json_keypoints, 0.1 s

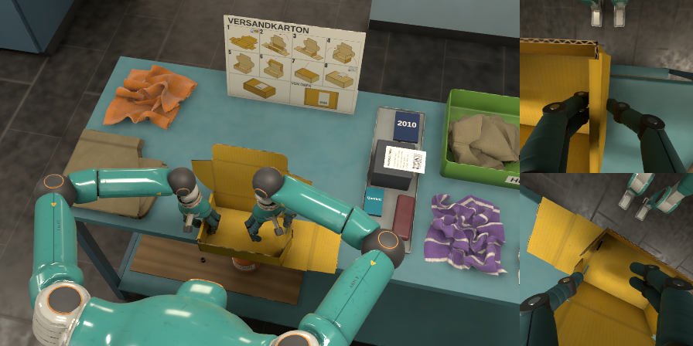R 434 -90 915, 0 -1 -100, -55 83 0, 65, tips 0 -42 145, 12 41 147, -12 41 146. L 445 108 831, 0 -12 -99, -1 99 -12, 3, tips 0 6 143, 12 -14 145, -12 -14 145. Base. Camera -241 -281 2287, 52 16 -84, 22 -97 -5
{"right": {"points": [434.3, -89.3, 1034.7, 457.9, -125.6, 914.9, 410.7, -54.3, 914.5], "thumb": [0.0, -41.7, 145.4], "index": [11.5, 41.0, 146.5], "middle": [-11.5, 40.7, 146.4]}, "left": {"points": [445.4, 123.2, 949.7, 444.7, 120.0, 829.1, 444.9, 96.8, 832.0], "thumb": [0.0, 6.4, 143.3], "index": [11.5, -14.1, 145.2], "middle": [-11.5, -14.1, 145.2]}, "base": [0.0, 0.0, 0.000]}

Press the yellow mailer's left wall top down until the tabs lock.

{"right": {"points": [451.9, -50.9, 1013.7, 474.2, -89.2, 894.3, 428.3, -16.9, 893.2], "thumb": [0.0, -41.5, 145.3], "index": [11.5, 41.4, 146.4], "middle": [-11.5, 40.4, 146.7]}, "left": {"points": [445.2, 123.2, 949.7, 444.7, 118.0, 829.4, 444.8, 98.2, 831.9], "thumb": [0.0, -9.4, 135.3], "index": [11.5, 2.1, 138.0], "middle": [-11.5, 3.8, 136.2]}, "base": [0.0, -0.1, 0.000]}
